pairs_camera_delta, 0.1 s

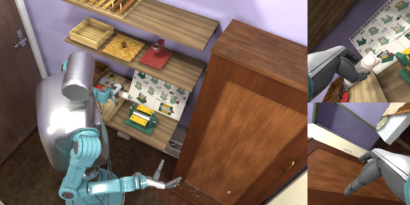R 84 335 1319, 68 -62 40, 70 71 -10, 96, tips 15 -12 123, 21 106 124, 4 106 125. L -225 -62 1804, 14 32 94, -41 88 -24, 37, tips 16 -21 125, 21 -73 125, 4 -73 125. Base. Camera 1534, 8 -63 -77

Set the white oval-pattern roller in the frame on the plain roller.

R: position x=+0 y=+0 z=+0 | L: position x=+46 y=+9 z=-26 rotation rx=+0.0 ry=+1.3 rz=-0.8 grip=-15 thumb thumb_x=+4 thumb_y=-38 thumb_z=-14 index index_x=+0 index_y=+26 index_z=-8 middle middle_x=+1 middle_y=+14 middle_z=-4 | base forward=+0 left=+0 turn_left=+0.0
